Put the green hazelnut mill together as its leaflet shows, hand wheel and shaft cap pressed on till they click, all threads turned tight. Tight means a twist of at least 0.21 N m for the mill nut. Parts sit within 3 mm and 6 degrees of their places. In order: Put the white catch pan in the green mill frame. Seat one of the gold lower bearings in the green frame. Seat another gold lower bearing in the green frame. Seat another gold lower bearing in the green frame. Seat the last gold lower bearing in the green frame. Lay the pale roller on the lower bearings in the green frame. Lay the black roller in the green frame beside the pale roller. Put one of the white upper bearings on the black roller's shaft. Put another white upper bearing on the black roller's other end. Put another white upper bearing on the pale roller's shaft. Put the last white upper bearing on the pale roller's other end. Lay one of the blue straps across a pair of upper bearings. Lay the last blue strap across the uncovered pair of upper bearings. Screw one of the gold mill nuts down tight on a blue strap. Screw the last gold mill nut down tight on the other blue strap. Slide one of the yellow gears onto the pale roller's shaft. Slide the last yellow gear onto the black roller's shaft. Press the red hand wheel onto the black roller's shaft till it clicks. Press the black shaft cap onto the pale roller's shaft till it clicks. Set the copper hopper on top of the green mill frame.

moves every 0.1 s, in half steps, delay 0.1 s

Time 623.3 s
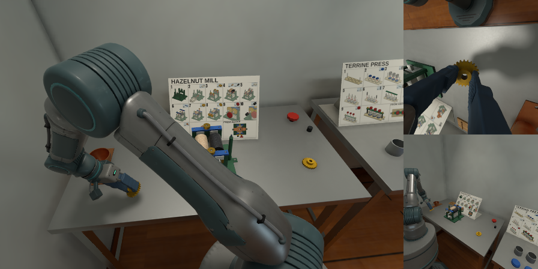C542 R432662362542588522409539514026e464537318

R526478509483428459500
R525478510483430459500
R523478511481432458500
R519478513480432456500
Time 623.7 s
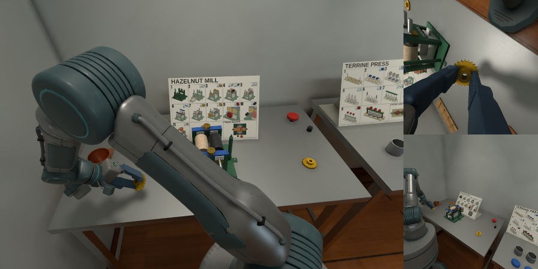C542 R437658364551578536430562464026e463537315

R515478514480434453500
R512478514480436451500
R508476515482438449500
R503476513481438448500
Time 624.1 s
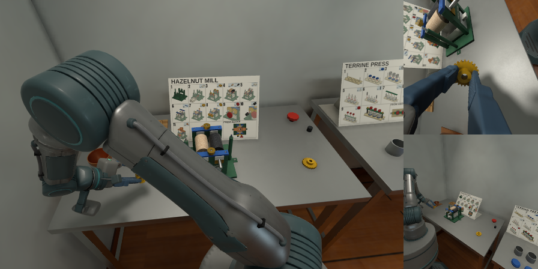C542 R440654367554567552480570431026e461537312

R501476513481440445500
R498478513482442444500
R495478512485444441500
R491476511485446441500
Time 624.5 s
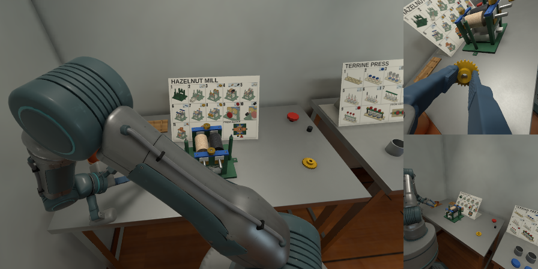C542 R440650370551554567538556426026e459538309

R484474509486448438500
R483476507489448435500
R478476506492450433500
R476476503492452433500
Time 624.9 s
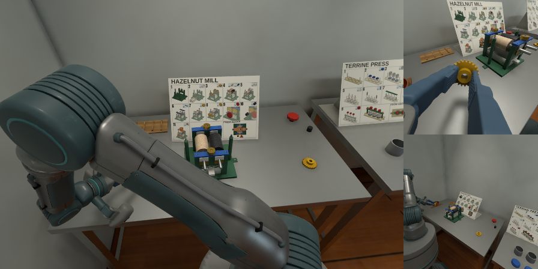C542 R437645373543539581582521446026e457540306

R472476501493456432500
R469476498496456429500
R465474494500458428500
R462474491503460428500
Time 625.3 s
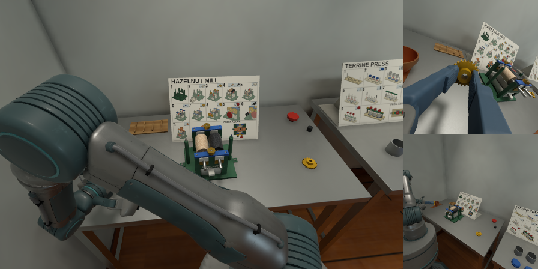C542 R431641373530525592594473477026e455541302

R460476487505462427500
R458476486508462427500
R457476482510464427500
R455476476513466427500
